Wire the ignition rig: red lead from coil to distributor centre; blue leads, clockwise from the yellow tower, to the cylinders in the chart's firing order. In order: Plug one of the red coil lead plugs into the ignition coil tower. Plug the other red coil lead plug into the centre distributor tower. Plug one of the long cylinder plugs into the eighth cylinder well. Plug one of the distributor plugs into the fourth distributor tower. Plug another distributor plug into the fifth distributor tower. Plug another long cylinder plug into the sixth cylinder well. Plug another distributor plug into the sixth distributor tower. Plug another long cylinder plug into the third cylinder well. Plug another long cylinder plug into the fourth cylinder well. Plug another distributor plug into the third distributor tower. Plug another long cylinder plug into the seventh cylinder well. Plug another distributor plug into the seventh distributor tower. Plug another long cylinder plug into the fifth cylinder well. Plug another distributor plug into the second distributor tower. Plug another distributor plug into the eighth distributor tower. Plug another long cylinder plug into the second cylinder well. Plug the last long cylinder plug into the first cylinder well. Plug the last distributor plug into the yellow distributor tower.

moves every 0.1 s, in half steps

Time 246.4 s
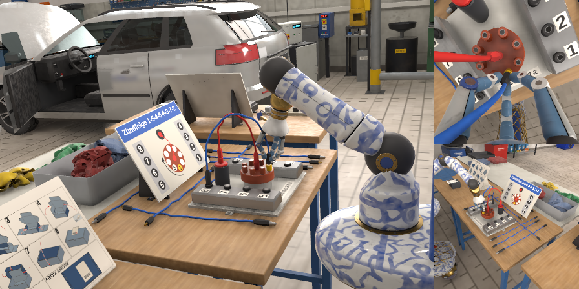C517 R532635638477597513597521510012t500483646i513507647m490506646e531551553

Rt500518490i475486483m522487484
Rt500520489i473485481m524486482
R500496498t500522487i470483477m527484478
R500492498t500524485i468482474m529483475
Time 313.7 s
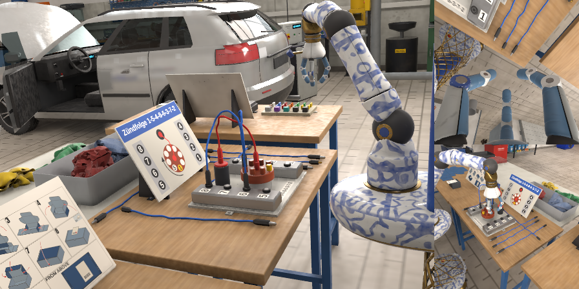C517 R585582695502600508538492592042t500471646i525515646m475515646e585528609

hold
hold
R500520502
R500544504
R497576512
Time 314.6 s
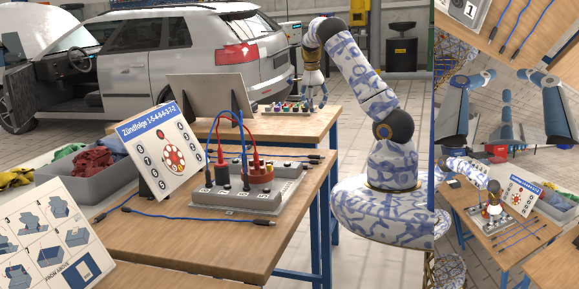C517 R584612700502600507538493592042t500471646i525515646m475515646e580534615

R500630508
R500630504
R502630502502502500500
R502618502e480546535
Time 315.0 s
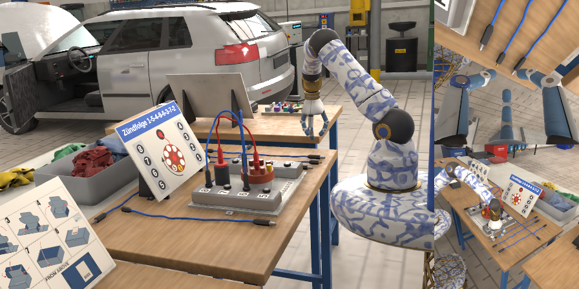C517 R584641701502600507539493592042t500471646i525514646m475515646e576542624

R502600502e484544531
R502572500
R502546500
R500520500
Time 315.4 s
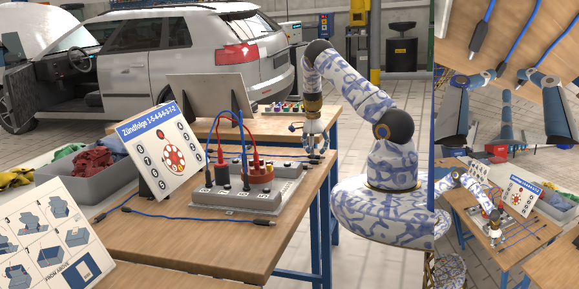C517 R584656701502600507539492592042t500471646i525514646m475515646e574550629

R500506500
hold
hold
Rt500493500i493496501m507496501
hold
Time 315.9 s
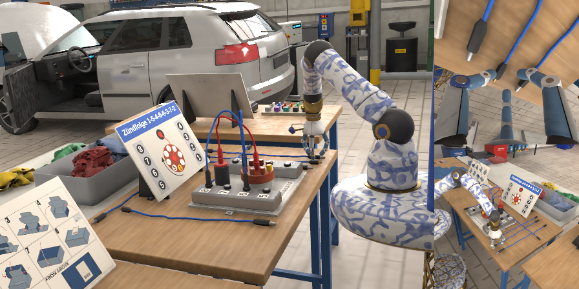C517 R584658701502600508539492592042t500470646i525514647m476514647e574550629

Ri493496501m507496501
Ri491495499m509495499
Ri492496499
Rm506496499
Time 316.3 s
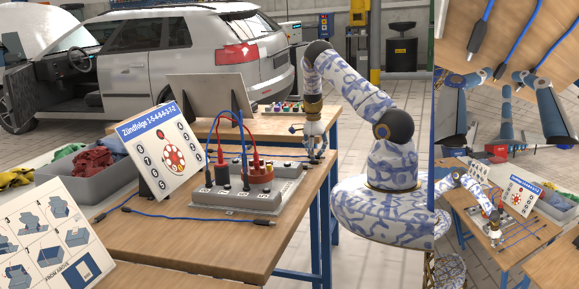C517 R584658701502600508539492592031t500464646i515509647m486509647e574550629

hold
Ri499499500m501499500
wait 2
R500502500
R500506502500502500500
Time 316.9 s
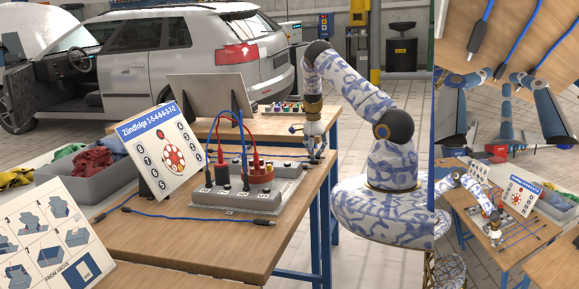C517 R584658701502600508539492592026t500464646i512507647m488507646e574550629

R500508502
R500510500
R500510500
R502512500
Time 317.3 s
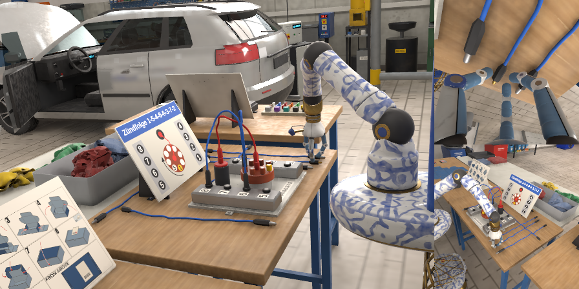C517 R584660702502600508539492592026t500464646i512507647m488507646e574552630

R502512500
R500510500
R500510502
R500510502
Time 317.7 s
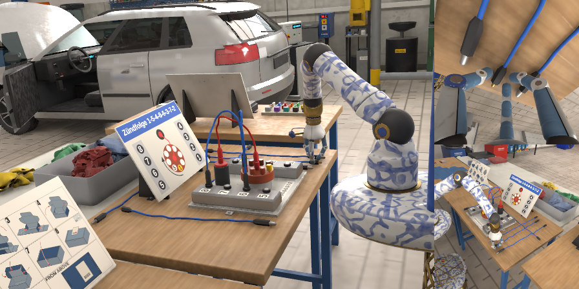C517 R584663702502600508539492592026t500464646i512507647m488507646e574553631

R500510500
R500512500
R500512500
R500500500t500500501
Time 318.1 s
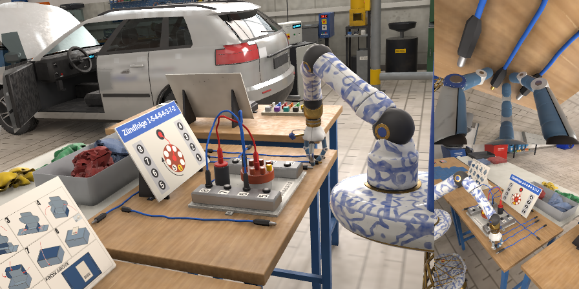C517 R584664702502600507539492592026t500465646i512507647m488507646e574554632

hold
Rt500500501
Rt500501501
hold
Rt500501500
hold
R500510500t500500498
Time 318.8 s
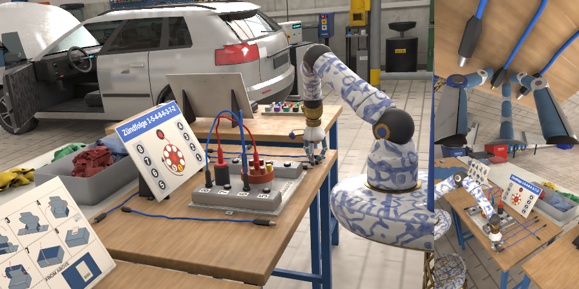C517 R584664702502600507539492592026t500465647i512507647m488507646e574554632

R500516500
Rt500499498
R502512504t500498500
Rt500497503
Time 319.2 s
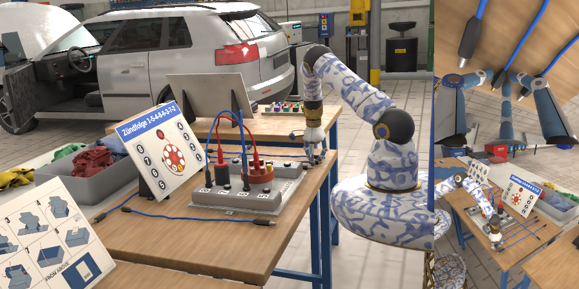C517 R584665702502600507539493592025t500465644i512507647m488506646e574554633

Rt500498505
Rt500498502i497499500m502499500
Rt500502501i495498500m504498500
Rt500504500
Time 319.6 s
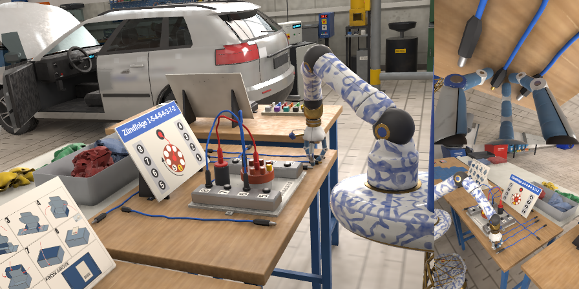C517 R584665702501600506539494592023t500465646i510506647m490506646e574554633

Rt500503501i495497500m504498500
Ri495497500m504498500
Rt500503501m504498500
Rm504498500
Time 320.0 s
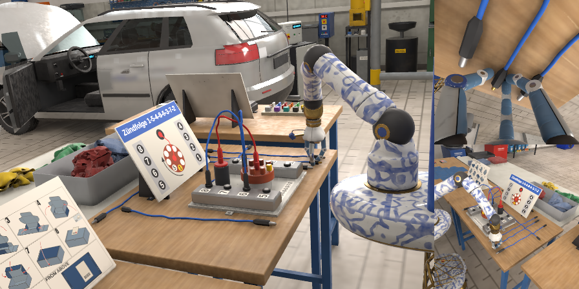C517 R584665702501600506539494592017t500466646i506504648m492504647e574554633

hold
Rt500504501
hold
hold
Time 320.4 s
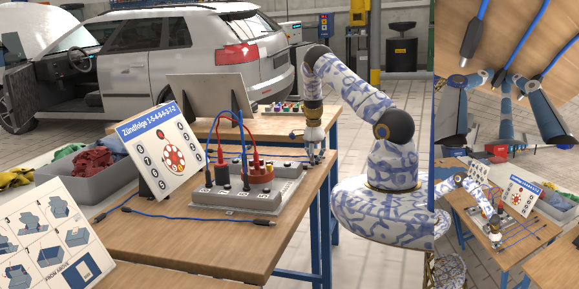C517 R584664701501600506539494592016t500467647i507503648m493503648e574554633

R502514504t500505500
Rt500505500
hold
Rt500505500
hold
Rt500505500
hold
Rt500506500
